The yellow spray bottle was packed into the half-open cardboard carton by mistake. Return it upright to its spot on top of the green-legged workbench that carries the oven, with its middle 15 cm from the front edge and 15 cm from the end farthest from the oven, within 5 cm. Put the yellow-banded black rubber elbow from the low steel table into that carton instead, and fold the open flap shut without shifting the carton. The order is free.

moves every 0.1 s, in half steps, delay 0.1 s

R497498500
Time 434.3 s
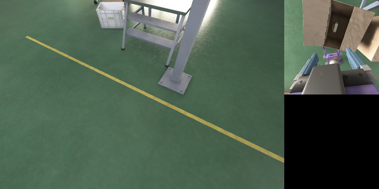C557 R382623999500600500484500401094e342514999

R497502500
R498514499e503520500
R498530499e503536500
R499542502e503546500
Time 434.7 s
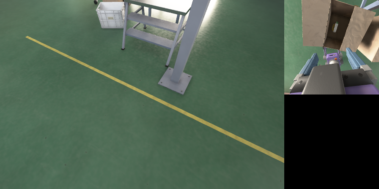C557 R382627999500600500484500401094e342518999

R499548502e506550499
R497544500e506546499
R498536499e503540500
R498530499e502538501
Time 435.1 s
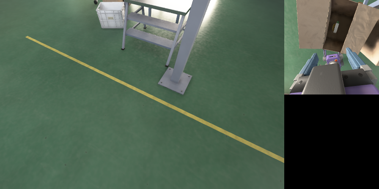C557 R382636999500600500484500401094e343526999

R497536500e502542501
R497540500e503544500
R500532500e500538500
R500516500e497526500
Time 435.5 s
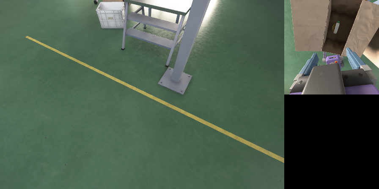C557 R382646999500600500484500401094e342537999

R497502500
hold
hold
hold
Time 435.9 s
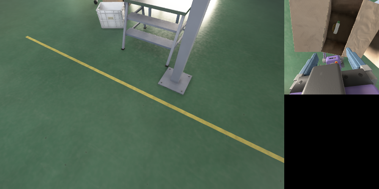C557 R382646999500600500484500401094e342538999

hold
R506506489498508496468
R516516479498516493500
R521524473497524490500
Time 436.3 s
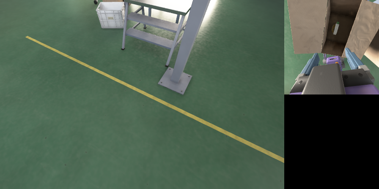C557 R384648999502600499478499402079e343540999

R523528467496528489500
R522530464496528489500
R525532464495530486500
R522538469495530486500
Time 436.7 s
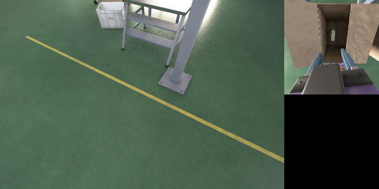C557 R390655999510599495458499409062e346546999

R519546472494528488500
R513552480496518492500
R508556486498508496500
R503564492
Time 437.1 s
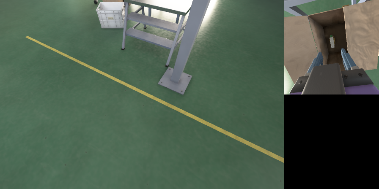C557 R393665999514599491445500416062e349552999

R500570497
R498572499500500497500
R500574500
R500562500
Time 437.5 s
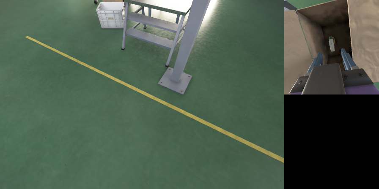C557 R393682999514599491445500417062e354565999

R500546500
R500524500
hold
hold
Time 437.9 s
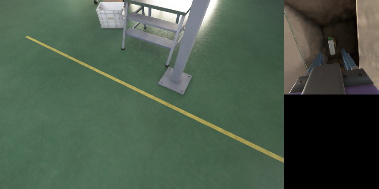C557 R394691999514599491445500417062e357575999

hold
hold
R497494500
hold
hold
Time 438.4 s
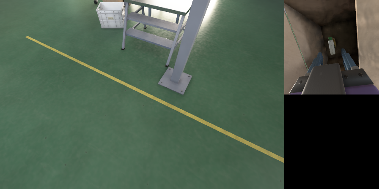C557 R393690999515598490445500416062e357574999

hold
R498520499
R497544500500502500500
R497562500500504500500
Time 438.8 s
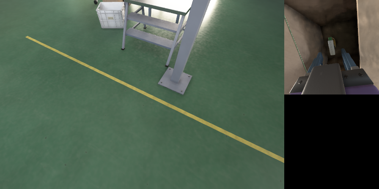C557 R393694999515598490445500417062e357576999

R496568502500506500500
R496564502
R496558502
R497558500
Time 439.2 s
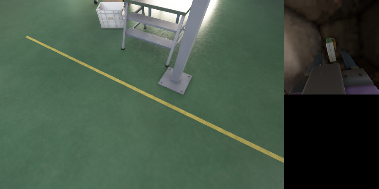C557 R393708999514599490442500418062e360589999

R500552500
R500542500
R499532502
R497516500
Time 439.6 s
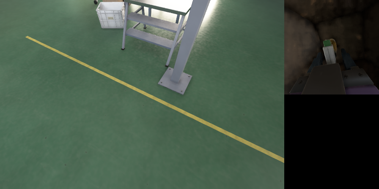C557 R393720999514599490442500418062e361600999

R497502500
hold
hold
R497498500500500500460
R497498500500500500460
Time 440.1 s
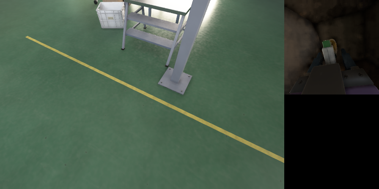C557 R393721999514598490442500418062e362603999

R499498502500500500460
R499498502500500500460
R500496500500500500460
R498496499500500500466
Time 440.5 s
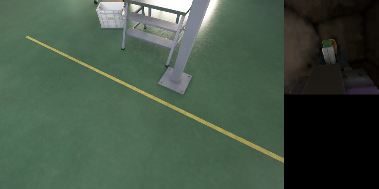C557 R393721999514598490442500418034e362603999

R498492499
R497468500
R499436502
R500410500
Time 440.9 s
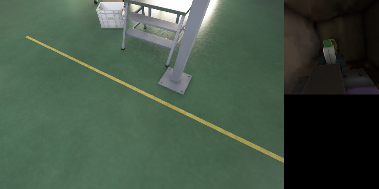C557 R393719999514599490442500418032e361601999

R501394498
R503386500
R500388503
R502390501
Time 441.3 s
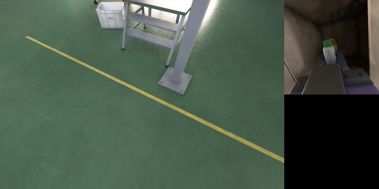C557 R393696999514599490442500418032e357576999

R502388501
R504386501
R502390501
R500388500
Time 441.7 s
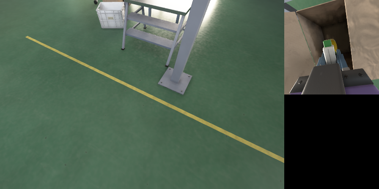C557 R393675999514599490442500418032e353561999

R501388498
R500390500
R502388501
R502388501
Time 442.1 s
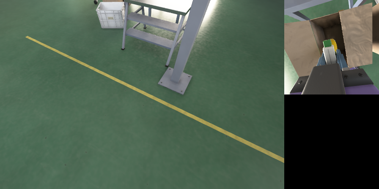C557 R393652999513599490442500418032e346544999

R502388501
R505388506
R506394515498496499500
R512396527498486499500
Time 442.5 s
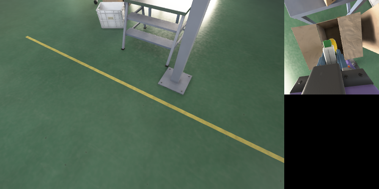C557 R393629999513599490442500418032e338529999

R516396538500478497500
R517400546500474497500
R521404551500472497500
R524404554500472497500
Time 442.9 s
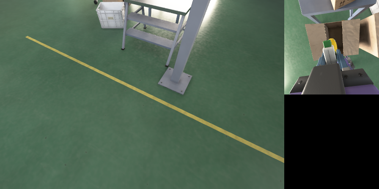C557 R397606999515599492457499410032e333517999

R520406553500474500500
R521408551500474497500
R519412547500476497500
R515426539500480497500
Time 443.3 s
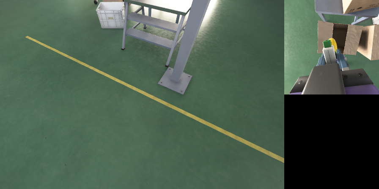C557 R401586999516599496476500403032e333511999

R511446531501486498500
R505468516501492498500
R502484504
hold
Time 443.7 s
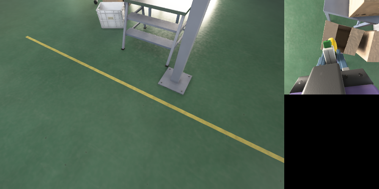C557 R404578999517599498484500401032e334510999

R497492500498500499500
hold
B499499500
R497492498 B496496500
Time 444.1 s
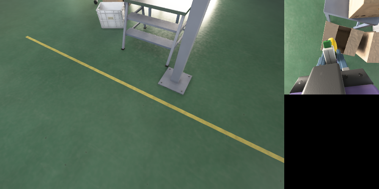C557 R404577999517599497484500401032e334510999

B494493500
B492491500
B489489500
B486486499
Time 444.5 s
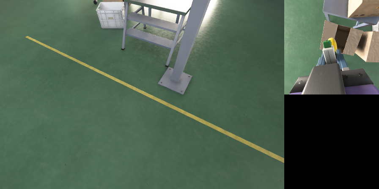C557 R400577999517599497484500401032e330510999

B484484499
B481481500
B479479500
B477476499
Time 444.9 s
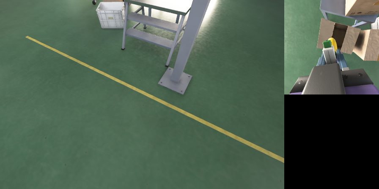C557 R393577999517599497484500401032e323510999

B475474499
B473472499
B470470499
B468468499
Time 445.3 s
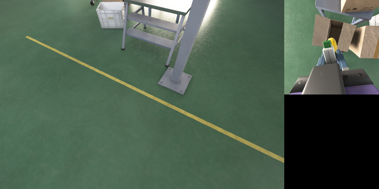C557 R378577999517599497484500401032e306510999

B466465499
B464463499
B462462499
B461460499
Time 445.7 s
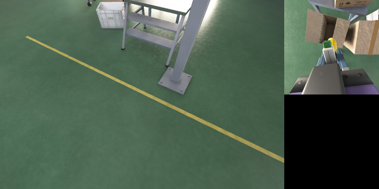C557 R360577999517599497484500401032e288510999

B460458499
R498494499 B457457499
B456456499
B455454499
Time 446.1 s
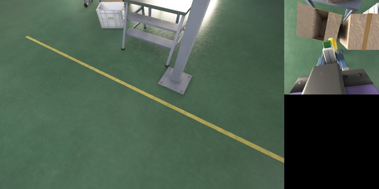C557 R342577999517599497483500401032e272510999

B453452499
B452451499
B451450499
B450449498
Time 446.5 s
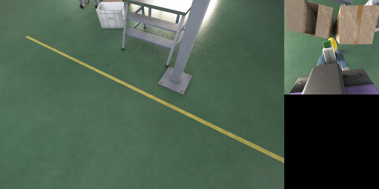C557 R318577999517599497483500401032e249510999

B450449498
B449448499
B448447499
B448447499
